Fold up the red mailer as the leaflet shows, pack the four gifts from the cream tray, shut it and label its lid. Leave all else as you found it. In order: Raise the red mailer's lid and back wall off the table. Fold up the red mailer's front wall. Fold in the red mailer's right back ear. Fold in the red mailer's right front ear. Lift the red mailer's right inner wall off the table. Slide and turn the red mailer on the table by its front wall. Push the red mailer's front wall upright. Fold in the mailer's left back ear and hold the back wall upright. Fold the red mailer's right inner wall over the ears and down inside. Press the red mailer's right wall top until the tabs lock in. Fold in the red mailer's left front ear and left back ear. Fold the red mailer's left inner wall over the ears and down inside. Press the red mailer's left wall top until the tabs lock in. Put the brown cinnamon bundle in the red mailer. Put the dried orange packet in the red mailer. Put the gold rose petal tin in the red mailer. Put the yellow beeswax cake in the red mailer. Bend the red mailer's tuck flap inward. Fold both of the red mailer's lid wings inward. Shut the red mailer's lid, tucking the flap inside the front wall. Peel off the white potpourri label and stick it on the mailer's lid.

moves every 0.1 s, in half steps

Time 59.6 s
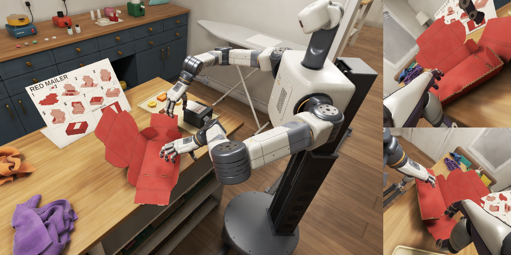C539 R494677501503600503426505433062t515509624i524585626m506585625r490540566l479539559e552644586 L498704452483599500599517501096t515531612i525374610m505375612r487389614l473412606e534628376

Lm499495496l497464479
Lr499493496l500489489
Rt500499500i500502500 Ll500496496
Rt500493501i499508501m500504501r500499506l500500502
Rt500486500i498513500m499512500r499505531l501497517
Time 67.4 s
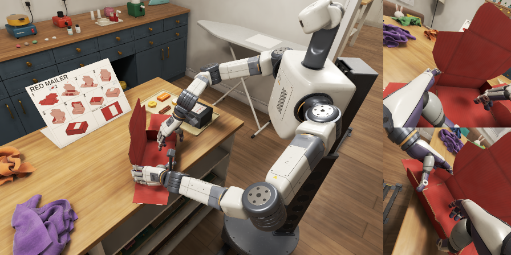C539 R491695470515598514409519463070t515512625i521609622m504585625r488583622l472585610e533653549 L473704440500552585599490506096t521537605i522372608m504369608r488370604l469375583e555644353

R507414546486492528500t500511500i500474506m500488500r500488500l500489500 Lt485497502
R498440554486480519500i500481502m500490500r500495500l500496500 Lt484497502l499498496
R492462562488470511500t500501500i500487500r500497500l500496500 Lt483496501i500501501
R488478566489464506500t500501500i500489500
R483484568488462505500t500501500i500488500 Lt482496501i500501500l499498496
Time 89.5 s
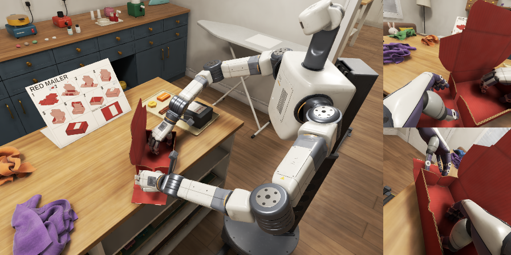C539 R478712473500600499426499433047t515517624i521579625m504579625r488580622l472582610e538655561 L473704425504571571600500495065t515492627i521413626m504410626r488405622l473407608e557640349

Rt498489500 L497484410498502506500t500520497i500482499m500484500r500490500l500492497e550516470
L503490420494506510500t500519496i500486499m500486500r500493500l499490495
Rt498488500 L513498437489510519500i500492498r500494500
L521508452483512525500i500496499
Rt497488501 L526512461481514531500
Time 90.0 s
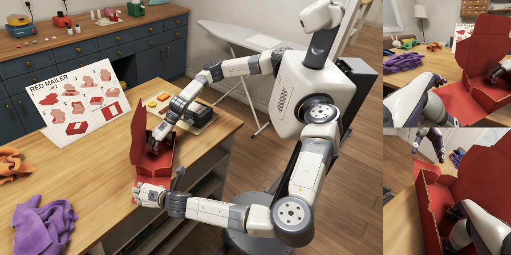C539 R478712473499600499426499433047t515517624i521580625m504579625r488580622l472582610e538654561 L476703408498577564598514487096t515512623i521396624m504394626r488394622l472396602e570643343

Rt497487501m500503501 L527514465481516531500r500499500
L527516465482518532500
Rt497486500 L526516467481516531500
Rt497485500 L526516464481516531500
Rm500503500 L526514464481516531500
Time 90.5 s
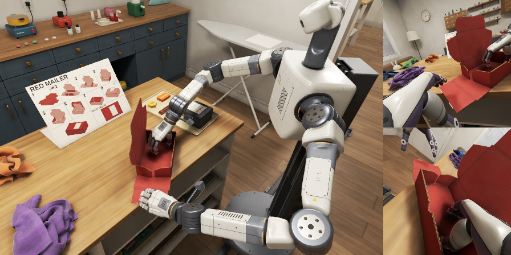C539 R478712473500600499426499433048t515516624i521580625m504579626r488580622l472582610e538654560 L482706399485583553590534472096t515512623i521394624m504394626r488393622l472396602e582648339

Rt497485500 L527516463481516531500
Rt497484500 L529516464481516531500
Rm500501500 L529516464481516531500
L527516465481518531500
Rt497483499 L527516465480518533500e550540509
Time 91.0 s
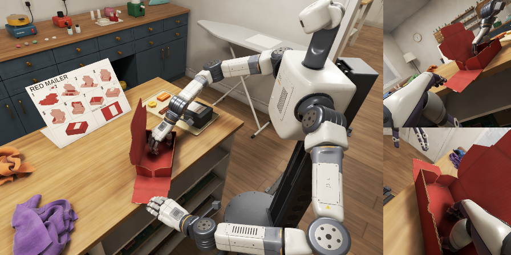C539 R478712473500600499426499433049t515516625i521580625m504581625r488580622l472582610e538654560 L489709389467585542571551452096t515512623i521394624m504394626r488393622l472396602e594655338

Rm500499500 L526516464481516531500e549544514
L518512473486510522500
Rt500499500i500498500 L506506487
Rt502521499i500493500m500497500
Rt503536496i500486498m500494499
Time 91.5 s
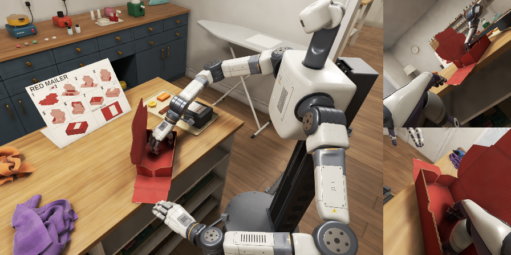C539 R478712473499600499426498433063t513503624i521580625m504581625r488580622l472582610e539654561 L493711384459583538561556443096t515512623i521394624m504394626r488393622l472396602e601661340

Rt504543492i500482497m500491498
Rt504537493
Rt501493502i500511502m500505502
Rt499476505i500517503m500509503
Ri500521504m500512504
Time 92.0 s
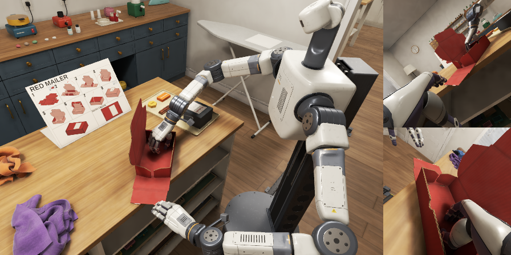C539 R478712473499600498426498433031t516528622i521572624m504576625r488580622l472582610e539654561 L492711384459583538561556444096t515512623i521394624m504394626r488393622l472396602e601661340

Rt499479503i500519502m500510502
Rt499481502i500515501
Rt499481501m500506501
Rt499482501i500501500 L496516499505502504500
Rt499483501i500493500 L493544496512506513500e503578548
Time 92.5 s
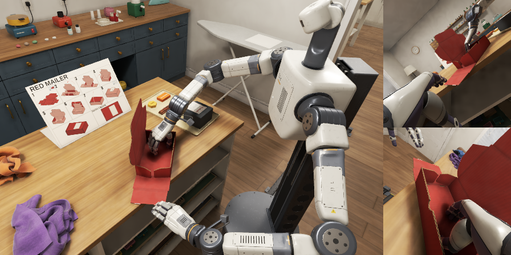C539 R478712473499600499426499433054t515515624i521588626m504582625r488580622l472582610e538654561 L492712384458581540559558444096t515512623i521394624m504394626r488393622l472396602e601662340

Ri500491500m500503501 L489572498518508519500e496614578
Rt499487500m500502501 L488588505521510518500e480616596
Rt499490500i500496499m500501501 L488582516518510516500e465586586
Ri500496499m500501501 L488566529514508512500e462556568
Rt500497500m500501501 L486540538508506509500e470530543
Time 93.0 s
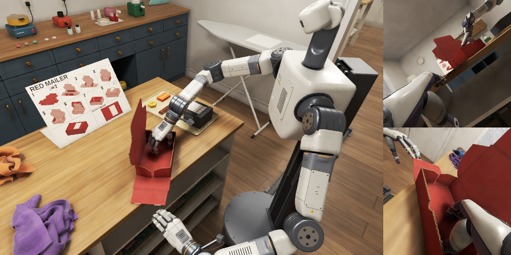C539 R478712473499600499426499433060t514505624i521579625m504582625r488580622l472582610e538654561 L490730388451568555546574450096t515512623i521394624m504394626r488393622l472396602e596685360

Rt500499500i500499500m500500501 L485518545e482516527
Rt500502501i500501501 L483496541500502500500t500494501i500504501m500505499r500505500l500503502
Rt500504501m499499501 L484474528498504499500
Rt500506501m499498501 L484460515497508497500m500504500r500505500
Rt500507500 L485454511497512497500i500502500m500501500l500502501
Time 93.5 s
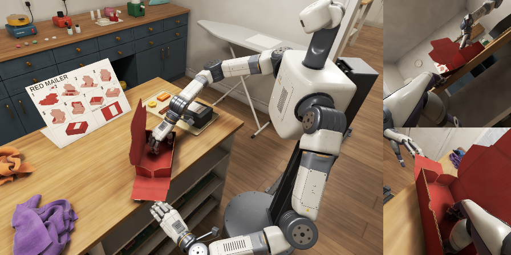C539 R478712473499600499426499433060t514506625i521580626m504582626r488580622l472582610e538654561 L487725395453567557543574448092t515506624i521398625m504400625r488398622l472399604e593686362

Rt501508500m500497501 L485454511497512497500t500493500i500511500m500506500r500510500l501508504
Rt501510499i501500499m500496500 L484458512498512499500i500511500m500505500r500510500l501508504
Rt501512499m500495500 L484460512497510497500t500493500i500505500m500505500r500505500
Rt501513499 L484464515497510497500t500495500i500502500m500505500r500503500l500503501
Rt502514499m500494500 L484466515497510497500t500493501i500503500m500502500
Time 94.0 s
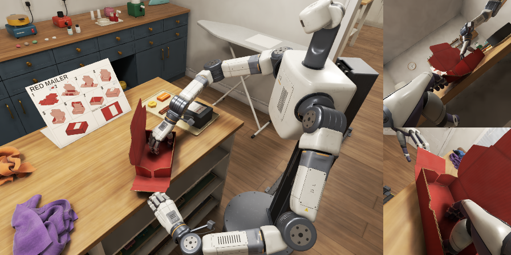C539 R478712473499600499426498433057t514509624i522579625m504583626r488580622l472582610e539654561 L484716398458569559539572443076t515498624i521408625m504408625r488407622l473408608e588681358

Rt502513500m500493500 L484468518497512497500t500489501i500507500m500502500e475478486
Rt502512500 L486468517497512497500t499500500i500501500
Rt501511500m500493500 L484468518497512497500t500503500i500498500
Rt501509500 L484470518497510497500t500498500i500505500m500505500r500510500l499504500
Rt501507500 L484472521495512496500t500496500i500505500l499504500
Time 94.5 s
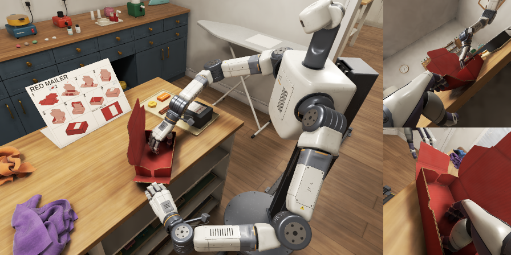C539 R479712473499600499426499433044t516519624i522579625m504576625r488580622l472582610e538654561 L481707403466572561534570437064t515493625i521414626m504413625r488414622l473414610e582677356

Rt501505500m501498500 L485472524495512496500t500496500m500505500r500505500l499502500
Rt500503500m501500500 L485474527496514499500t500497500i500504500m500505500r500503500l499498499
Rt500502500 L485476527496514499500t500497500l499497498
Rt500501500m500501500 L485476527497514497500t500497500l499495498
Rt500500501 L485476527497512497500t500489500i500505500m500505500r500505500l499492498
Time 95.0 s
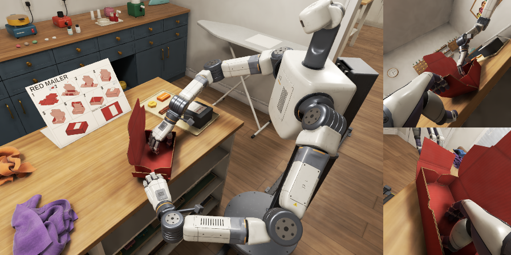C539 R479712474500600499426499433043t516519624i522579625m504576625r488580622l472582610e538654561 L479700409474574562528567432053t515488625i521420625m504419625r488419622l473417611e575673357

Rt499499501i499500501m500502501 L486478528497512497500i500505500m500505500
R502526504t499498501m500503501 L487480531496514499500t500496500i500505500m500505500r500505500
Rt499497501 L487484531496516499500i500501500m500501500r500505500
Rt500496501m500504500 L487486531497516497500t500494499i500504500m500502500
Rt500495501 L487486534497516497500t501485497i500508499m500503499
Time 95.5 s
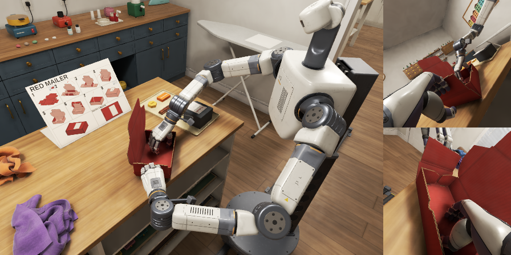C539 R479712473499600499426499433045t515519624i521579626m504579625r488580622l472582610e538654561 L477695416483576563520565426037t515479624i521427625m504426625r488426622l472410609e567671360

Rt500494501m500503500 L487488534496516499500t502478495i500512498m500505499l500501500
Rt500493501m500501500 L488488535496518499500t500503500i500499500m500500501l500505501
Rm500499500 L489490528497514497500l500515500
Rt500492501i501502500 L493494518498508499500
Rt500491501 Lm500497500
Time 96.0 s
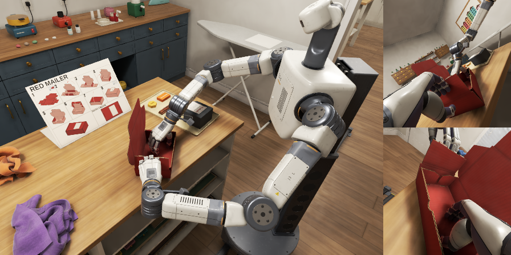C539 R478712473500600499426499433046t515518624i521578626m504580625r488580622l472582610e538654561 L476692423490578562512563423034t515477624i521428625m504429626r488427622l472424609e559669365

hold
Rt499490500i500502499 Lm501498500
hold
Rt500489500i500501500
Ri500500501
Rt500489501i500499501 L497502503
hold
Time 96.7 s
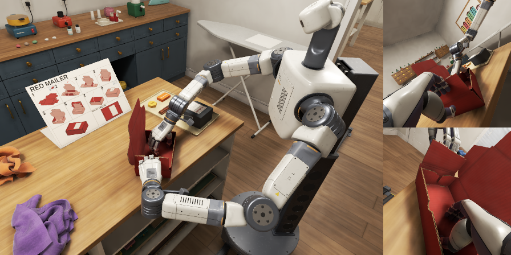C539 R478712473499600499426499433048t515516624i521580626m504579625r488580622l472582610e538654561 L476692423490578562512563423035t515478624i521428625m505427625r488427622l472425609e559669365

Rt499488501 Lm500499500
L499502502
Ri499499499 Lm499499500
Rt499487500 L499502504
L499506523507510501500e483498517
Rt500486500 L500512543514522502500
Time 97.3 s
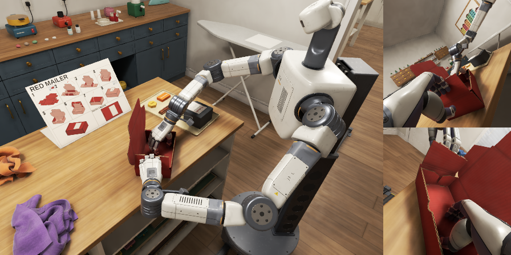C539 R478712473500600499426499433048t515516624i520579625m504579625r488580622l472582610e538654560 L476692425492576565509565425036t515478624i521428625m504427625r488427622l472425609e559669366

L498524554517528502500m500499501
Rt500486500 L498534554513526501500m500500501
L499532544496518499500m500501500
Rt500486500 L500528537477510499500i500499500
L499522526463504500500
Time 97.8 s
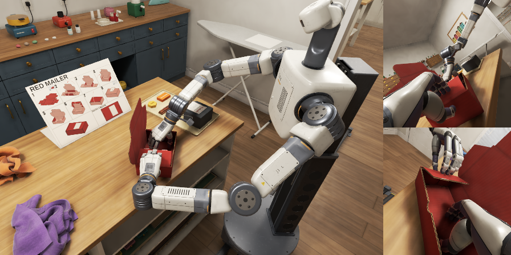C539 R478712473500600499426499433056t515507624i520579625m504578625r488580622l472582610e538654560 L477698436503577564496564423036t515478624i521428625m503428625r488427622l472425609e550668377

Rt499493500i501501501 L499518520459502501500m501501500
Rt499497500m499502501 L498516514458502503500
Rt500500501 L498514514456500502500
Rt499502501 L497514513456500502500
Rt499504501 L496516510459500501500e484470491
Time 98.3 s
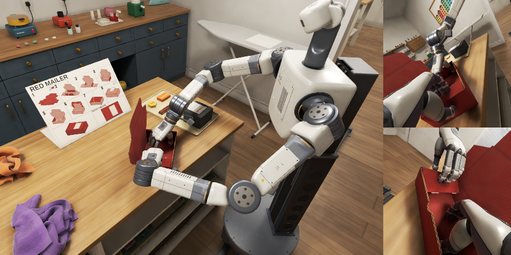C539 R478712473499600499426499433059t515506625i521580626m504580625r488580622l472582610e538654561 L477701438501594533495533406036t515478624i521428625m504428625r488427622l472425609e548663375

Rt499505500 L495520509459500501500
Rt499507500m500501501 L496522507459500501500m500500501
Rt499508500 L496524510459500501500
Rt499510500 L496526507459500501500
Rt499511499i501499500 L495526506459500501500
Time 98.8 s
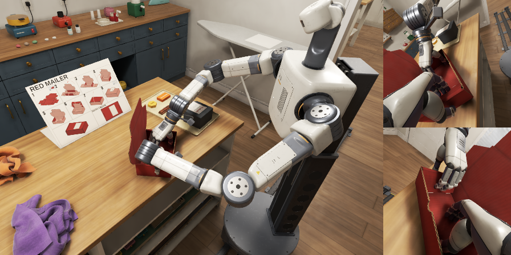C539 R479712474499600499426499433059t515507625i521580626m504580625r488580622l472582610e538654561 L477706439500600499494499400036t515478624i521427625m504427626r488427622l472425609e543657376

Rt499512499 L496526505459500501500t500497501i500499501r499505500l500505500
Rt499514499 L496520502472500502500t500489500i500499500r500512500l500512500
Rt500513499m501499500 L495510496t500489500r500512500l500512500
Rt500512500i500498500 L495504493t500497499i500504499m500502499r500502499l500502500
L495502493t501495498i500506499m500503499r500500499
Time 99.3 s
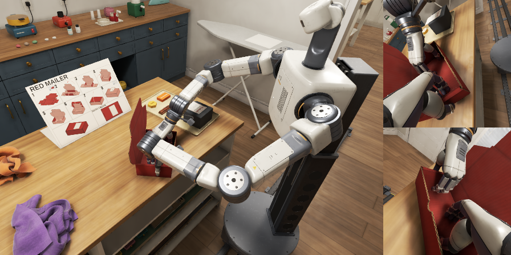C539 R479712474499600499426499433050t514515624i522580626m504580625r488580622l472582610e539654561 L477709438498598483495483402029t515472624i521428625m504428625r487432622l472435609e540655379

L495502493t501493498i500508499m500505499r500502499l500497500
L495502493t501492498r500503499
Rt501506500 L495502493t500493498i500506499m500504499r500504499
Rt501504500m500499501 L495500493t500492498i500506499m500504499r500504499l500501500
Ri499498500 L495500490t500491498i500507499
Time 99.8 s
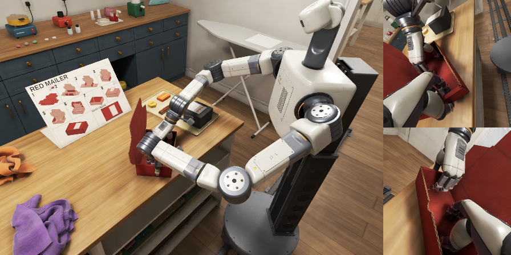C539 R479712474499600499426499433047t514518624i522580626m505580625r488580622l472582610e538654561 L477708437498599483494483402022t515468623i521431625m504431625r487433622l472433609e540655378

Rt501503500 Lt501491498i500508499m500505499l500501500
Rt501503500m499499500 L495500493498498499500t501490497i500509498m500506498r501505499l500501500
Rt501502500 L495502493t501489497i500511498m500507498r501505498l500502500
Rt501501500m499498500 Lt501488496i499511497m500508498
Lt501487496i499512497
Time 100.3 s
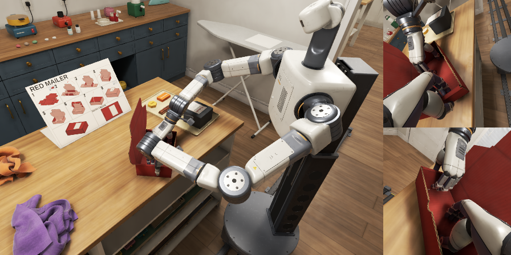C539 R479712473499600499426499433046t515517624i521579626m504579625r488580622l472582610e538654561 L477708437499599483495483402021t515467623i521432625m504431625r488433622l472435609e540655378

Rt501500500 L495506493t501486495m500508498
L495512493t501485495i500512497
Rt502499501m500499500 Lt501483494i500513496m500508497
Ri500500499 L497512492
Rt502498501 Lt502481493i499513496m500509497
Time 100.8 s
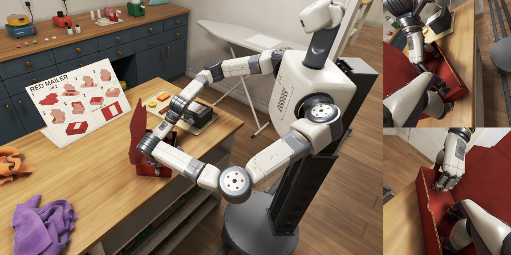C539 R479712474499600499426499433046t515517624i521578625m504579625r488580622l472582610e538654561 L477709437498599484495483402020t515467623i521433625m504432625r488434621l472436609e541655378

Rt502497501
Ri500501500 Lt502479492i499514496
Rt502496501i500501501 L494510495498500499500t502481493i500513497
Rt502496501 L494508498t501492498i500505499m500503499r500501500
Rt502495501m500500501 L496506502501500498500t500502500i500498500m500498500r500499500
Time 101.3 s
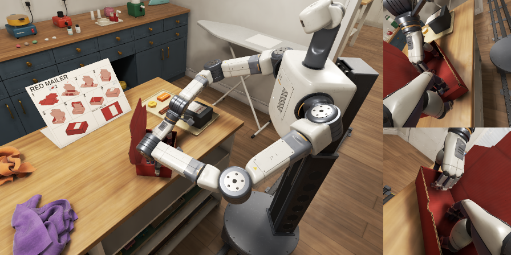C539 R478712473499600499426499433047t515517624i521579625m504578625r488580622l472582610e538654561 L477709436499599483495483402014t515464623i521435625m504435624r488436621l472436609e541655378

L497504503503500500500t500505500i500496500m500495500r500496500l500497500
Rt502494501m500501500 L497502503504500498500t500506500i500494500m500493500r500494500l500495500
L496500505504500498500t500505500i500494500m500496500r500494500l500495500
Ri501501500m500502500 L496498505504500498500
Rt503493501m500502500 L496498505504500501500
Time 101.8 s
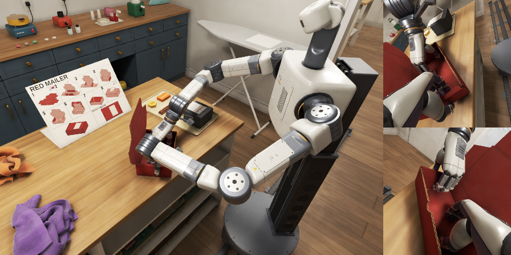C539 R478712473500600499426499433047t515516624i521579625m504579625r488580622l472582610e538654561 L477708437499599486494486401028t515471623i521428625m504428624r488429621l472430609e541655378

Ri501501500 L497498503504500501500l500499500
L497498503504500498500
Rt502492501i500502500 L498496506504500498500m500501500
Lt500499500i500501500
Lt500498500
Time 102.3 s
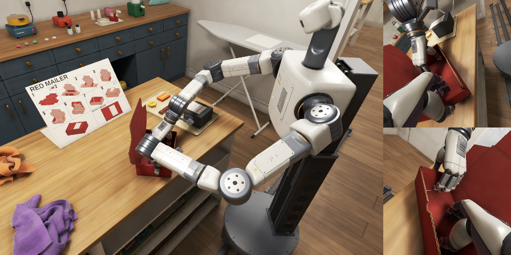C539 R478712473500600500426500433049t515516625i522580625m504580625r488580622l472582610e538654561 L477707438499599489494489401031t515474623i521427625m504428625r488429621l472430609e541656378

L497506503489500501500t500497500m500502500
Rt502492500i499500500m500499500 L498514509475500502500t500502501i500500501m500499501r500501501l500503500
Rt502491500 L498514509475500502500t500504501i500510501r500510501l500505500
Ri500499500 L497510503r500511501l500505500
Ri500499500 L497504495500500500500t500497500i500499500m500501500r500502500l500499500
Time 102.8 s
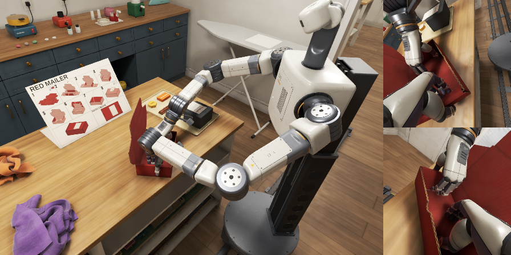C539 R478712473500600499426499433049t515515624i521580625m504580625r488580622l472582610e538654561 L477709439498597477495477403032t515477624i521434626m504427626r488437622l472434609e539654380

L498502490504500498500t501486497i500501498m500504499
L498500490504500498500t501492499i500498499m500503499
L497500495504500498500t500494499i500502499m500503499r500502499l500501500
L495500496i500504500m500502500
Ri500499500 L497500495504500501500t500495499i500505499m500503500
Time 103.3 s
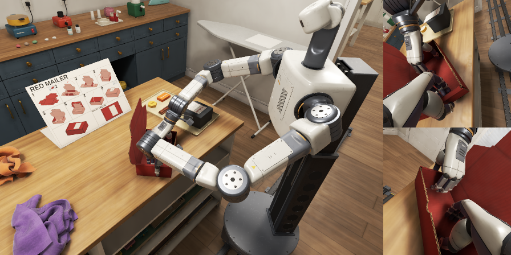C539 R478712473499600499426499433049t515515624i521580625m504579625r488580622l472582610e538654561 L477709437499598480494480402023t515469623i521432625m504431625r488434621l472433609e540654379

L497500492504500501500t500494499i500505499
L497500492506500500500t500493499i500506499m500503500l500502500
Rm500500501 L497500495t501493498i500506498m500503499r500502499
Lt501493498i500508498m500505499r500503499
Lt501492498i500510498m500506499l500502500
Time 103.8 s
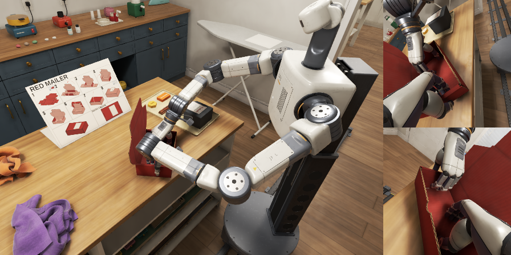C539 R478712473499600499426499433049t515515624i521579625m504579625r488580622l472582610e538654561 L477709436499599483494483402017t516465623i521433625m504433625r487435621l472435609e541655378

Rt502492501 Lt500491497m500506498
Lt501490497i499510498
Rm500501500 Lt501488496i499511497m500506498r500503500l500501500
Ri500501500 L497508497t501487496
L497512497t501486495i500511496m500506498
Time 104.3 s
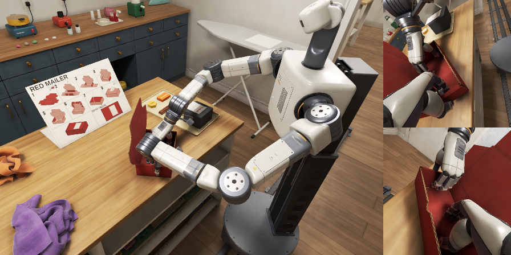C539 R478712473499600499426499433049t515515624i521579625m504580625r488580622l472582610e538654561 L477709436498599483494483402014t515465623i521436625m504435625r487436621l472437609e541655378

Lt501484494i500512496r501504499l500501500
Lt501483494m501506498
Lt501482494
Rt502490500 Lt501482493i499512496
Lt501481492m500506498
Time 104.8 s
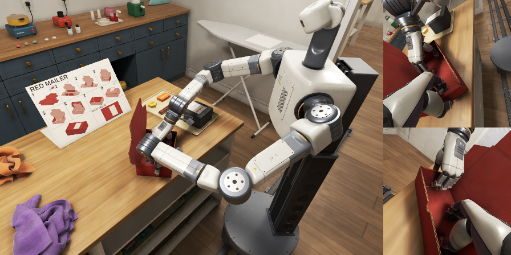C539 R478712473500600500426499433049t515515624i521579625m504580625r488580622l472582610e538654561 L477709436498599483494483402010t516463623i521438624m505437624r488438621l472438609e541655378

hold
Lt502480492i499512496m500506498r500503499l500501500
Rm500500501 Lt502481492i500512496r500503499
Lt502481492i500512496m500505498r500501500
Lt502479491i500513496m500506498r500501500
L499506504501500498500t502478490i499513495l500501500
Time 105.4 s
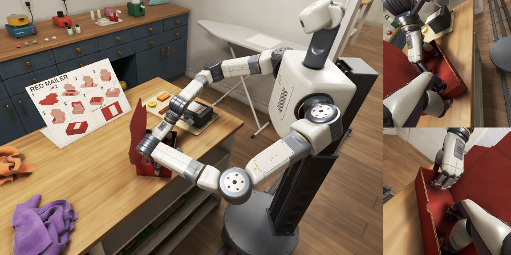C539 R478712473499600499426499433049t515515624i521579625m504579625r488580622l472582610e538654561 L477709436498599483495483402005t516460622i521441624m504440623r488440621l472439609e541655378

Rt502491501 L499502502508500499500m500506498r500502500
L497500500513500498500t502477490i499514495m500507498l500502500
Rm501501500 L497498500515500498500r500503499e508500488
L499498502515500498500r500504499
L499498502516500500500
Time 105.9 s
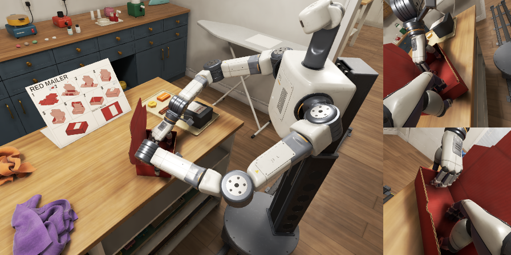C539 R478712473499600499426499433050t515515624i521579625m505579625r488580622l472582610e538654561 L477709435500600494495494400004t515460622i521441625m504440625r488440621l472440609e542656376

L499498502513500501500
L497498503t502479491
Rm499501501 Lt502480491r500504498l501502500
hold
Lt502481492i499512495
Lt502482492m500506497
hold
Rt502492501 Lt502482493
Rm500502500 L496502505492498501500
